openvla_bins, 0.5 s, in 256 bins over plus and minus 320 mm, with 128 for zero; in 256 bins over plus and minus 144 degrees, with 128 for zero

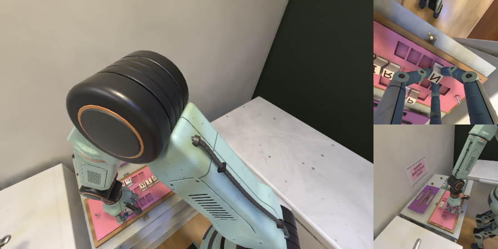R -236 328 605, 0 68 74, -82 42 -39, 23, tips 0 -19 145, 18 10 145, -17 9 146. Base. Camera 1544, 0 -68 -73

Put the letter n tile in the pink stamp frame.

128 132 132 128 128 128 16 128 128 128 128 128 128 128 128 128 128 128 128
